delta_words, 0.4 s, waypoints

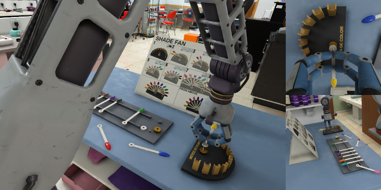R 232 395 454, 0 100 0, -85 0 53, 4, tips 18 -10 130, 18 10 130, -18 10 130, -18 -10 130. Base. Camera 437, 3 48 88, 100 -6 0

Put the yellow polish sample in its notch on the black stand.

R down 9 close 4t500511492i500481486m500480487r500519487
